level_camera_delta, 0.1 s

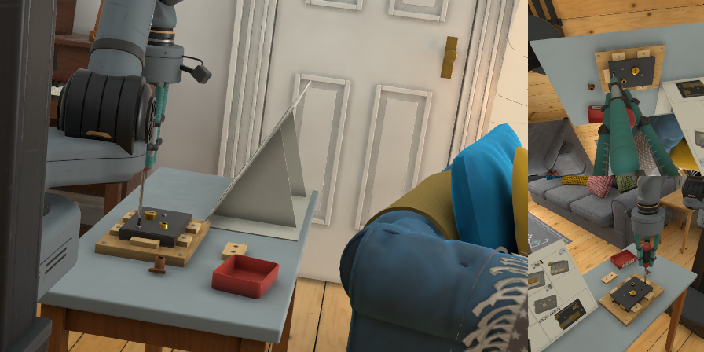R -165 359 1480, 0 100 -1, -49 1 87, 28. Camera 529, 3 24 97, 99 -12 0

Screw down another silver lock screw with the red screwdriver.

R500505500500502500472
